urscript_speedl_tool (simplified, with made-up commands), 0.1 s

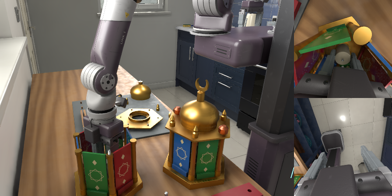R 506 135 1221, 0 100 0, 92 0 39, 94. L -107 390 507, 0 100 0, -79 0 61, 40. Base. Camera 464, 0 39 92, 100 0 0

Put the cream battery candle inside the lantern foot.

right: speedl(in_tool([0.000, 0.000, 0.000, 0.00, 0.00, 0.00]), a=5)
right: rq_move(0)
left: speedl(in_tool([0.000, 0.000, 0.000, 0.00, 0.00, 0.00]), a=5)
left: rq_move(114)
set_base([0.000, 0.000, 0.00])
